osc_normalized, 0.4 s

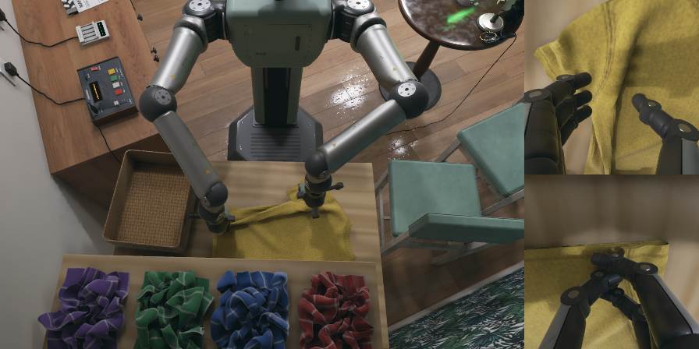R 638 -189 773, -3 0 -100, -100 0 3, 0, tips 0 6 140, 23 -13 140, 0 17 152, -23 -14 140. L 561 117 813, -3 0 -100, 98 20 -3, 47, tips 0 34 145, 23 -32 147, 0 -31 147, -23 -32 147. Base. Camera 942 -10 2008, -38 -3 -93, -2 100 -3

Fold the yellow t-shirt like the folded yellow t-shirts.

[0.000, 0.000, 0.000, 0.000, 0.000, 0.000, 1.00, 0.000, 0.000, 0.000, 0.000, 0.000, 0.000, 0.000, 0.000, 0.000, 0.000, 0.000, 0.000, -0.276, -0.028, -0.084, 0.005, -0.008, 0.352, 0.24, 0.000, 0.000, 0.000, 0.000, 0.000, 0.000, 0.000, 0.000, 0.000, 0.000, 0.000, 0.000, 0.000, 0.000, 0.000]
